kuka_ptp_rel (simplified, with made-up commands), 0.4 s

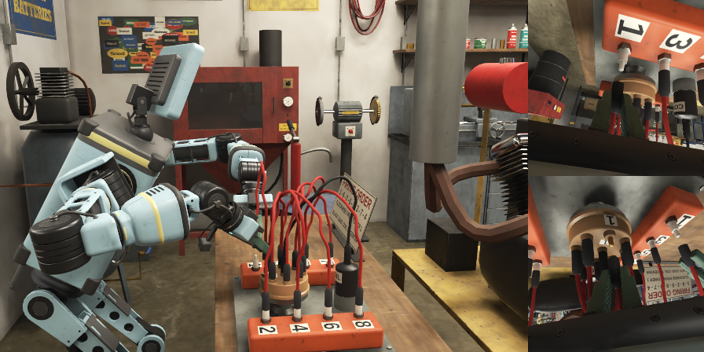R joints 144 98 -105 126 94 -54 -3, 467 -392 980, 60 36 -71, -51 86 0, 14. L joints 127 -2 -96 84 103 -39 -7, 458 -241 957, 0 -71 -70, 100 1 0, 14. Torso joints 364. Base. Camera 374 -1489 1407, 9 97 -22, 100 -9 -1

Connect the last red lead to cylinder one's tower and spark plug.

R: PTP_REL {A1 -2.06, A2 0.58, A3 -1.33, A4 0.41, A5 -1.59, A6 2.78, A7 -0.49}
R: GRIP(0.0)
L: PTP_REL {A1 -1.72, A2 0.09, A3 -1.09, A4 0.21, A5 -1.70, A6 1.25, A7 0.13}
L: GRIP(0.3)
